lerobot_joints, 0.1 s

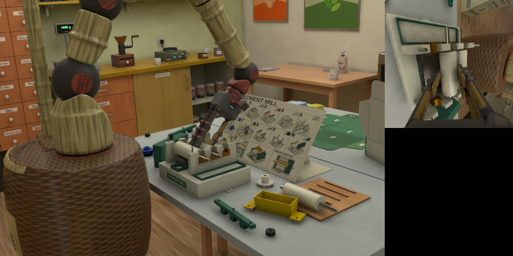R joints 0 24 34 91 -4 73 -93, 402 -18 824, -67 -6 -74, -74 -7 67, 42. Torso joints 147. Base. Camera -219 -1152 1254, 44 85 -28, 88 -47 -6
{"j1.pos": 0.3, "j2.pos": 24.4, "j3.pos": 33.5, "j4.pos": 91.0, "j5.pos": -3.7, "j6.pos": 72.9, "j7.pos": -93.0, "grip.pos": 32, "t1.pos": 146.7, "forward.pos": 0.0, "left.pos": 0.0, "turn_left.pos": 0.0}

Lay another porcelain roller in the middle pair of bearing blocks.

{"j1.pos": 0.3, "j2.pos": 24.5, "j3.pos": 33.5, "j4.pos": 90.9, "j5.pos": -3.7, "j6.pos": 73.1, "j7.pos": -93.0, "grip.pos": 43, "t1.pos": 146.8, "forward.pos": 0.1, "left.pos": 0.0, "turn_left.pos": 0.0}
